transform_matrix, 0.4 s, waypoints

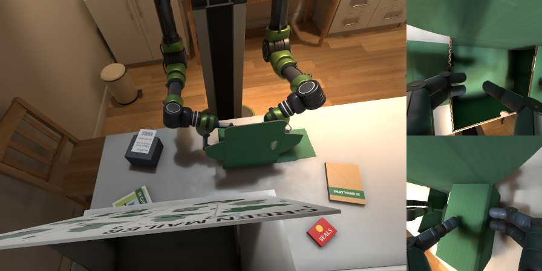R 540 -32 80, 42 55 -72, 32 -84 -45, 48, tips 0 -34 130, 12 32 131, -12 32 131. L 526 123 68, 21 -30 -93, -2 -95 30, 25, tips 0 22 129, 12 -21 131, -12 -20 131. Base. Camera 965 -42 806, -55 -9 -83, 3 99 -12
right matrix: 0.850 0.315 0.423 0.540 0.037 -0.835 0.549 -0.032 0.526 -0.451 -0.721 0.080; gripper: 0.048; thumb: 0.000 -0.034 0.130; index: 0.012 0.032 0.131; middle: -0.012 0.032 0.131
left matrix: 0.978 -0.020 0.209 0.526 0.044 -0.953 -0.299 0.123 0.206 0.302 -0.931 0.068; gripper: 0.025; thumb: 0.000 0.022 0.129; index: 0.012 -0.021 0.131; middle: -0.012 -0.020 0.131
base: 0.000 0.000 0.000

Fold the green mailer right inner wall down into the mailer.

right matrix: 0.836 0.290 0.466 0.546 0.038 -0.878 0.478 -0.032 0.548 -0.381 -0.744 0.069; gripper: 0.039; thumb: 0.000 -0.029 0.130; index: 0.012 0.027 0.131; middle: -0.012 0.027 0.131
left matrix: 0.980 -0.016 0.200 0.524 0.049 -0.948 -0.315 0.123 0.194 0.318 -0.928 0.061; gripper: 0.028; index: 0.012 -0.025 0.134; middle: -0.012 -0.023 0.131
